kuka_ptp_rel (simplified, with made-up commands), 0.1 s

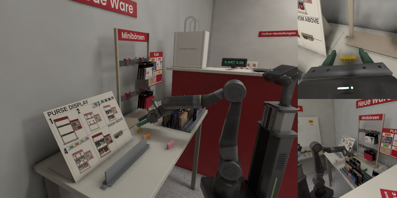R joints 24 11 89 39 27 -45, 575 -213 59, 86 -7 -50, -8 -100 0, 74. Torso joints 183. Base. Camera 534 813 524, -2 -96 -29, -100 2 1

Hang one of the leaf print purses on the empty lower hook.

PTP_REL {A1 -0.10, A2 -0.14, A3 -0.17, A4 -0.54, A5 0.18, A6 0.62}
SET_torso({t1 9.2})
